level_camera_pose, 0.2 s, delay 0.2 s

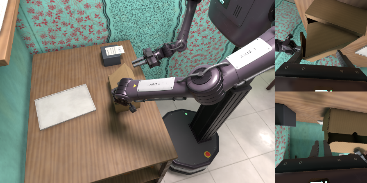R 5 767 790, -92 22 -33, 37 19 -91, 14. L -41 749 609, 0 63 78, -92 31 -26, 97. Base. Camera 1684, 2 79 61, 100 -3 0
R501692448408522467537519409014 L490687402500563578408531474097 B500500500

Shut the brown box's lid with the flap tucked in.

R499691457413533463548541422028 L489692402490566575405517473096
